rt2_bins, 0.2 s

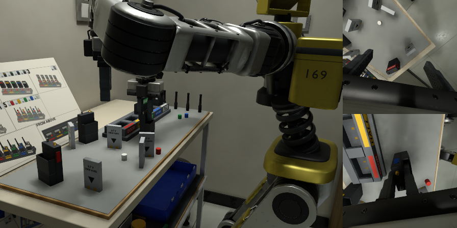R 420 75 897, 0 0 -100, -96 -27 0, 19. L 350 336 1039, 0 0 -100, -64 76 0, 110. Base. Camera -106 835 1180, 47 -84 -28, -87 -50 4

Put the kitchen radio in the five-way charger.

0 123 103 136 128 128 183 233 128 128 128 128 128 128 0 128 128 128
